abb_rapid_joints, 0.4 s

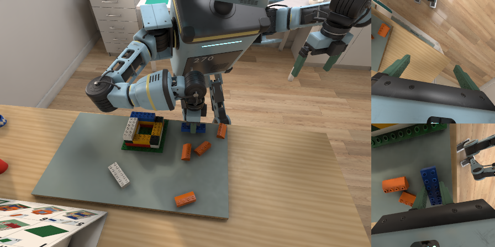R joints 108 46 -74 126 85 -100 7, 413 -181 56, 0 0 -100, -95 31 0, 30. L joints 150 44 -86 106 117 -106 66, 448 206 280, 0 0 -100, 0 100 0, 110. Torso joints 334. Base. Camera 889 -331 683, -61 15 -77, 24 97 0
T_ROB_R: MoveAbsJ [107.9,46.2,-74.0,126.2,85.4,-100.0,6.5], vmax, fine, tool0;
T_ROB_R: g_MoveTo 30.4;
T_ROB_L: MoveAbsJ [150.2,43.9,-86.5,105.6,116.6,-106.0,66.1], vmax, fine, tool0;
T_ROB_L: g_MoveTo 110.0;
Set_torso [333.5];
Set_base [0.0,0.0,0.0];

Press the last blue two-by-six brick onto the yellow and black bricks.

T_ROB_R: MoveAbsJ [111.1,58.6,-70.0,125.7,91.7,-101.8,-5.0], vmax, fine, tool0;
T_ROB_R: g_MoveTo 20.4;
T_ROB_L: MoveAbsJ [150.2,44.0,-86.5,105.6,116.6,-106.0,66.1], vmax, fine, tool0;
Set_base [-0.1,-0.1,0.0];
